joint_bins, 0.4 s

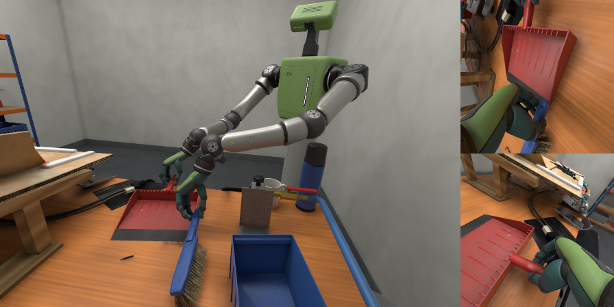R joints 43 8 -43 60 6 -56 75, 717 -76 51, 17 32 -93, 88 -48 0, 16, tips 16 31 124, 20 62 125, 4 62 125, -13 61 122, -28 60 109. L joints 64 12 -69 40 46 -57 -30, 733 186 65, 10 57 -82, -61 69 40, 16, tips 17 -32 124, 20 -64 126, 4 -61 125, -12 -55 120, -28 -57 109. Camera 976 688 477, -55 -76 -34, -82 57 5

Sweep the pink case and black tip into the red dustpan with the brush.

128 128 128 128 128 128 127 3 128 128 128 128 128 128 128 128 128 128 128 128 128 128 128 126 133 133 130 146 140 75 2 127 128 128 128 129 127 128 128 128 128 128 128 128 128 128
